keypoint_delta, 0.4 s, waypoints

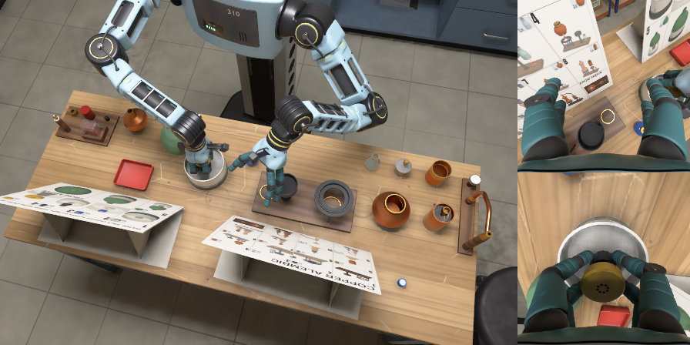R -231 1142 516, 0 100 0, -6 0 -100, 24, tips 19 -21 131, 19 19 131, -19 18 130, -19 -20 131. L -66 984 387, -46 78 -42, -68 0 73, 112, tips 19 66 131, 19 -66 131, -19 -66 131, -19 66 131. Base. Camera 1214, -5 92 39, 100 5 0

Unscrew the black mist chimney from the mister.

R501500500533500496468500505t499497500i500506500m500508500r500496500 L501500500i500500500m500500500
